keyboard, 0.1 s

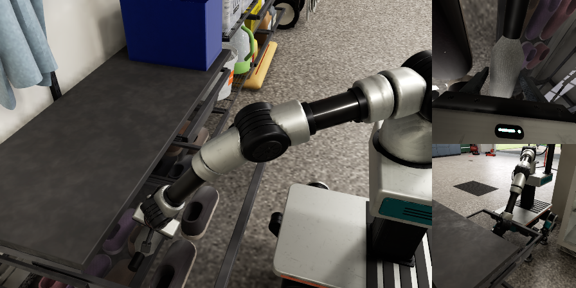R -201 934 749, -19 86 48, -89 -36 28, 87. Camera 1320, 0 62 79, 100 0 0

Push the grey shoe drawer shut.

> r2
